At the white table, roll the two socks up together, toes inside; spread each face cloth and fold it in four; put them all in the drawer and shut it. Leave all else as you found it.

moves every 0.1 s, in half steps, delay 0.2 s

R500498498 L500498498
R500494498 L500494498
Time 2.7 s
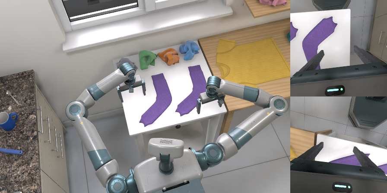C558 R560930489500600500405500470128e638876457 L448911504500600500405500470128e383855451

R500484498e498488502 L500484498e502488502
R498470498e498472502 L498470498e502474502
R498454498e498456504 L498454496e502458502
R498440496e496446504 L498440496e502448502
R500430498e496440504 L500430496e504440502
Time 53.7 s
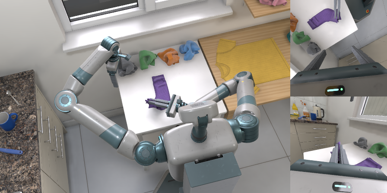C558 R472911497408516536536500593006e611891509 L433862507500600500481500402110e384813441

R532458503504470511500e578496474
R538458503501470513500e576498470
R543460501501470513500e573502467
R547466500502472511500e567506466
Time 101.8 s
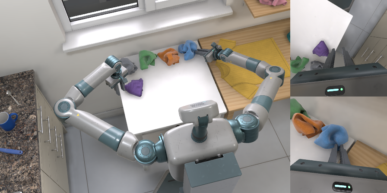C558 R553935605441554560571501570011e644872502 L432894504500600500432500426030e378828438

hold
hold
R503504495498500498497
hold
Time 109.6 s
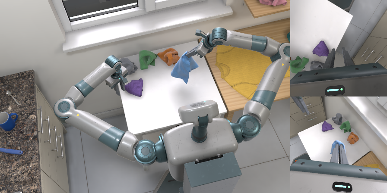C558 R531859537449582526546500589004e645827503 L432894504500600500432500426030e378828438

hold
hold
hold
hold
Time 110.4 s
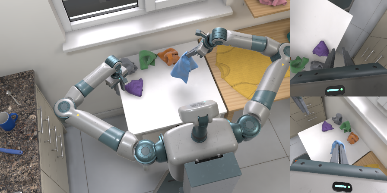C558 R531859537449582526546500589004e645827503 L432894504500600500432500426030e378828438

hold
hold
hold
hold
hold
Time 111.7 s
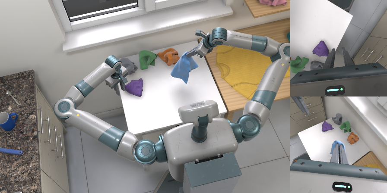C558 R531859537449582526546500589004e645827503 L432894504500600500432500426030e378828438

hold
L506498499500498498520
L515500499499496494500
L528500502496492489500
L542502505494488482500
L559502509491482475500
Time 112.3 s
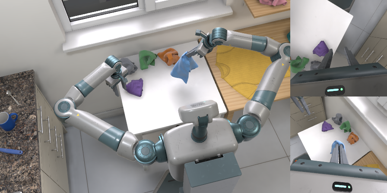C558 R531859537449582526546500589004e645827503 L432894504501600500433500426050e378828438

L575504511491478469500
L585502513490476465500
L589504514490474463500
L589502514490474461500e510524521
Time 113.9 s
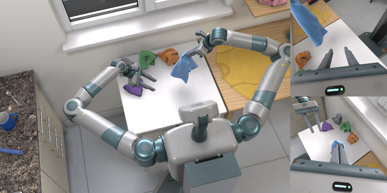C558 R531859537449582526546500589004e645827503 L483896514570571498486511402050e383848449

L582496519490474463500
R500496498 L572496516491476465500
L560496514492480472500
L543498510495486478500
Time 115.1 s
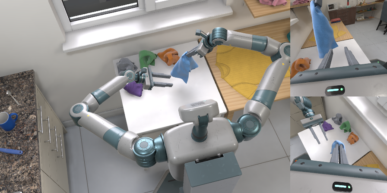C558 R531859537449582526546500589004e645827503 L506896520590542512513500401050e386863451

hold
hold
L499498496
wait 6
L502502498498500498500
L504506499497500497500
L508514500492498492500
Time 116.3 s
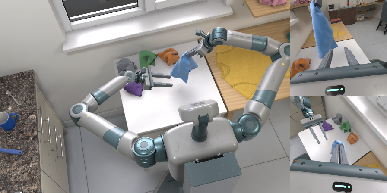C558 R531859537449582526546500589004e645827503 L506896520590542512513500401050e386863450

L512520503488496489500
L521528505484494482500
L529530507480492479500
L537532508477490476500
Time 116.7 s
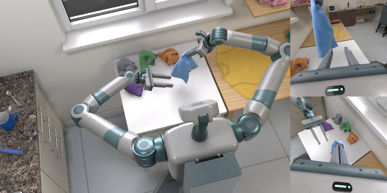C558 R531859537449582526546500589004e645827503 L507898520591540511514496401050e387866451

L543528510475490476500
L549524511475490476500
L554520514479490477500
L563516512485494484500
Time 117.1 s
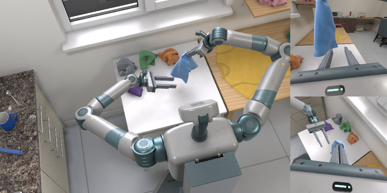C558 R531859537449582526546500589004e645827503 L512903521595530511517482403050e390876452

L567514511
L564508508
L554506504
L538502503500498500500
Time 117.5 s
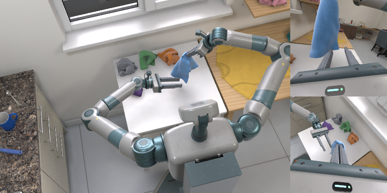C558 R531859537449582526546500589004e645827503 L521906524597521512518470406050e397884455

L526500502
hold
hold
L500498498
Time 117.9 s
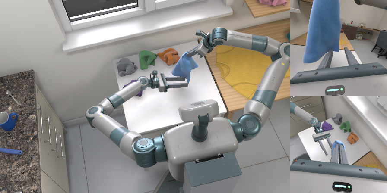C558 R531859537449582526546500589004e645827503 L529907525597521512519469407050e401885459

hold
hold
hold
hold
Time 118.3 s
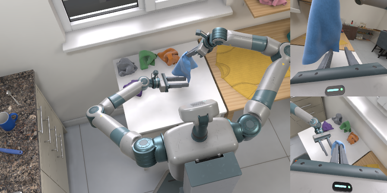C558 R531859537449582526546500589004e645827503 L530907525597521513519470407050e402885459

hold
hold
hold
hold
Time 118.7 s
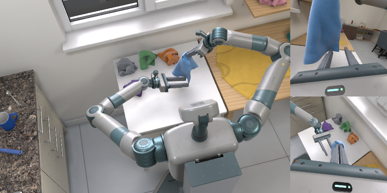C558 R531859537449582526546501589004e645827503 L530907525597521513519470407050e402885459

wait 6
L499498496504502501496
R498498498500502500500 L497498495507502504500
R498498498500504500500 L492496492513504507500e493480505
R497498497500506500500 L486494489520506513500e487470503
R497498495502508500500 L481492483527508518500e481458502
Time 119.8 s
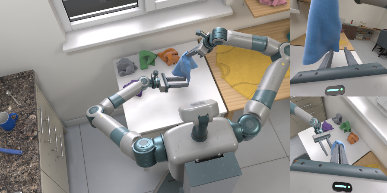C558 R531859537449582526547501588004e645827503 L530907525597522512518472406046e402885459

R497498495502510500500 L476490478534512522500e478454499
R495498495500510500500 L474490478539512525500
R495498497500510500500 L473490475541514526500
R495498497500512500500 L474490478541514526500
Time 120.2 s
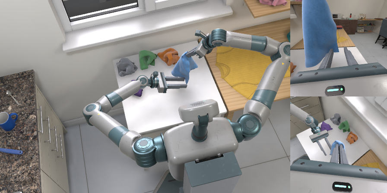C558 R530859537450582529551500586004e645826504 L527906522595529512516488402046e399879459

R495498497500512498500 L472492477539514525500
R495498497500512500500 L474492480539514525500
R495498497500512500500 L476492480541512528500
R495498497500512500500 L476490480541512528500
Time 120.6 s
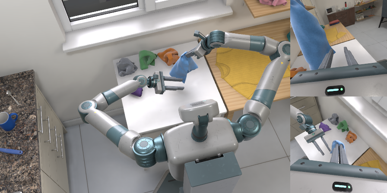C558 R529859537452582532556500583004e643825504 L522905519591540513509513401046e394870459

R493496496500512500500 L478490481541512526500
R493496494500512500500 L480492481541514526500e486442497
R493498496502512500500 L480494481541514526500e488438497
R493498496502512500500 L483494484541514528500e492440500
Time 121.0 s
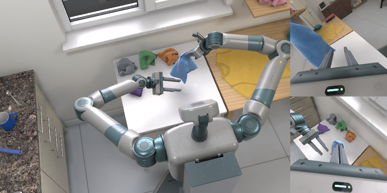C558 R528859537455582535562500579004e641823505 L518904516585549518498536407046e391860458

R495498497500512500500 L484494482539514527500e498444502
R493498496500514500500 L486496482536514531500e501450504
R493498496500514500500 L486496482533514534500e506448510
R493498496500514500500 L486498482531514536500e511450513
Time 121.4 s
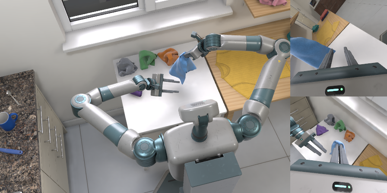C558 R527858537457582538567500574004e639822506 L515903514579557523485555418046e389850457

R493498496500514500500 L485498484530514538500
R493498496500514500500 L483500484530514538500
R493498496500516498500 L483498484530514540500
R491498496500516500500 L483496484530514540500
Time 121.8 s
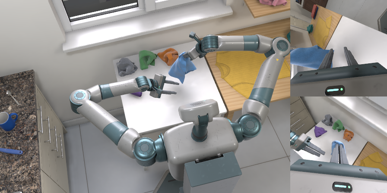C558 R526859536460582541572500569004e636820507 L513903511569567529467564431046e390842458

R491498496502516500500 L485496484528514539500
R491498496502514500500 L485496484528514537500
R493498496500514500500 L485496484528514537500
R493498496500514500500 L485496484530514538500e528464523
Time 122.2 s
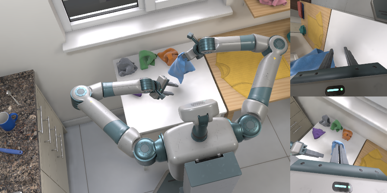C558 R524859536464582545578500563004e633818509 L510903509556575536447565446046e392836460

R491498496500514500500 L487496485530514538500
R489498495500514500500 L487496487530514540500
R491496496500516500500 L487494487530514540500
R489496493500516500500 L487494487530514540500
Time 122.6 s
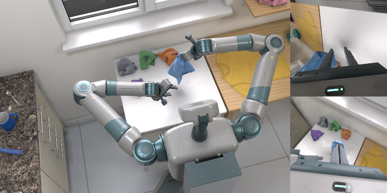C558 R523859536467582547583500556004e629817510 L508903507543578545430561461046e396831464

R489498493500516500500 L489494485530514538500
R489498493502514498500 L490492490527512535500
R489498495502514500500 L494494492519510525500e542476524
R493498496 L497496495511506515500e527482514
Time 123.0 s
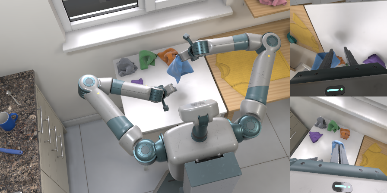C558 R521859535472582550587500549004e624815511 L506902505531578555416549477046e403826469

R497498497500506500500
L500498498502500502500
hold
L500498498
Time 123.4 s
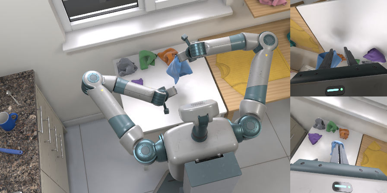C558 R520858535474582552590500544004e621814512 L505902504526576559411543483046e408823472

hold
hold
hold
hold
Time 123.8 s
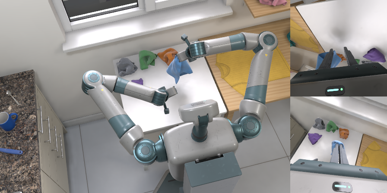C558 R520859535475582551590500544004e620814512 L505901505525576559411543483046e408823472

hold
hold
hold
hold
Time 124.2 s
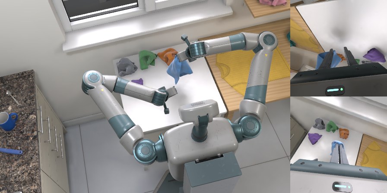C558 R520858535475582551590500544004e620814512 L505901505525576559411543483046e408823472

hold
hold
hold
hold
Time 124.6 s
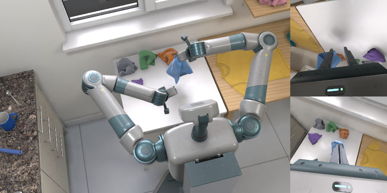C558 R520858535475582551590500544004e620814512 L505902505525576559411543483046e408823472

hold
hold
hold
hold
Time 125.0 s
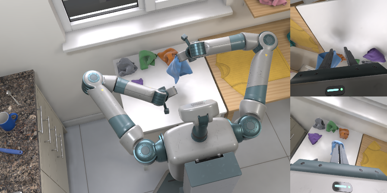C558 R520859535475582551590500544004e620814512 L505902505525576559411543483046e408823472

L502500498502500502500
L508500502501500506500
L515500505504502511500
L524500512506504518500
L531504517509504525500
L535506524511506531500
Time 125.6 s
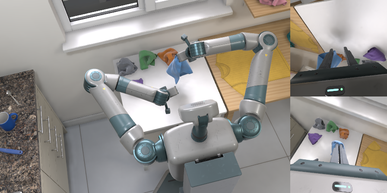C558 R520858535475582551590500544004e620814512 L506902505523577560410540484046e411822474

L534508530512506536500
L531508534514506538500
L525510534514506540500e612474540
L518512537514506538500e606478532
